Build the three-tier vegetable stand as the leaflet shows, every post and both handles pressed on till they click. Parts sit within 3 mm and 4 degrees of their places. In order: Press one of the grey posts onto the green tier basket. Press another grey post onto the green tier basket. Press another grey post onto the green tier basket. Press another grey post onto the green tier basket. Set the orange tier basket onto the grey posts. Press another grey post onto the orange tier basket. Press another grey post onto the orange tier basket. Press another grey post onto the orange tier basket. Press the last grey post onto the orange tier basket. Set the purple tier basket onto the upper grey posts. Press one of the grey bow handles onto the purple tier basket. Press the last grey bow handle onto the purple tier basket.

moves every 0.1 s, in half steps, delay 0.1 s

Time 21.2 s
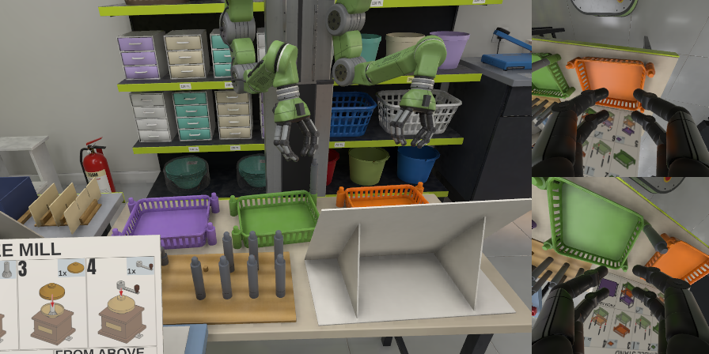C530 R515601456517594471587500549033t518475647i518525646m482525646r482475646e480570544 L600604480482594470598520504034t518525647i518475647m482475647r482525647e571570560

R431498422498514500500
R431500422499516502500
R433500422499514502500
R433500422498512500500
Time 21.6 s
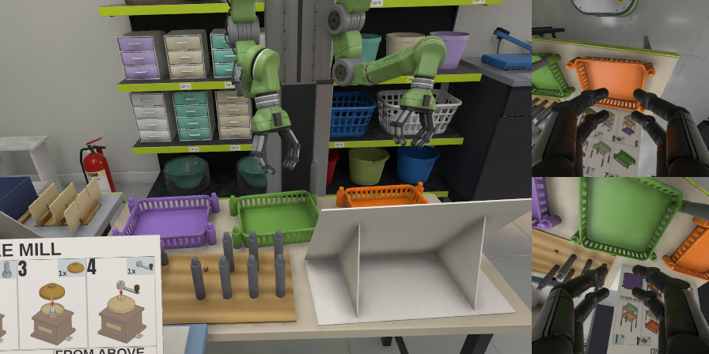C530 R500601439514594469592500540033t518475647i518525646m482525646r482475646e482569532 L600604480482594470598520504034t518525647i518475647m482475647r482525647e571570560

R433506422498512500500
R433512422498514500500
R433520424498514500500
R436528427498514500500
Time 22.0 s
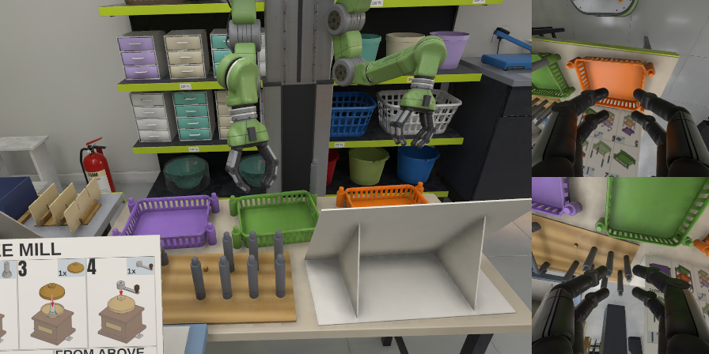C530 R486604421511594468595499531033t518475647i518525646m482525646r482475646e480567517 L600604479482594470598520504034t518525647i518475647m482475647r482525647e571570560

R439532431499514502500
R445530436499514502500
R460528454498510500500
R477526475498506500500
